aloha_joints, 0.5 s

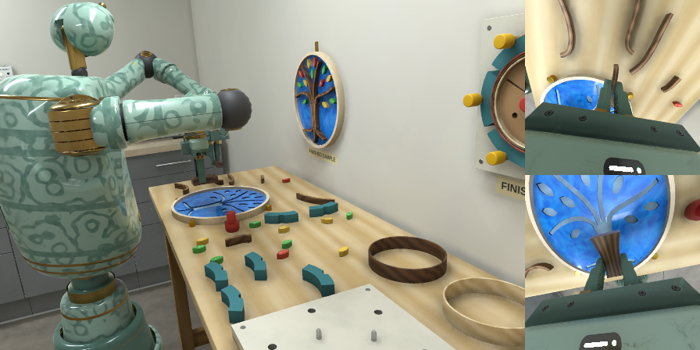R joints 98 5 -92 108 -125 107 69, 346 51 107, 1 0 -100, -1 -100 0, 28. L joints -46 136 41 116 126 -70 -12, 437 247 105, 1 -1 -100, 100 4 1, 8. Torso joints 325. Base. Camera 135 -1123 416, 31 91 -26, 94 -35 -8
[-0.799, 2.382, 0.707, 2.021, 2.192, -1.223, -0.209, 0.07, 1.705, 0.087, -1.603, 1.882, -2.174, 1.862, 1.212, 0.25, 0.325, 0.000, 0.000, 0.000]

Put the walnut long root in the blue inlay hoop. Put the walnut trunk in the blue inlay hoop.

[-0.798, 2.381, 0.706, 2.021, 2.192, -1.224, -0.210, 0.00, 1.705, 0.086, -1.603, 1.881, -2.175, 1.861, 1.213, 0.00, 0.325, -0.001, 0.008, 0.020]
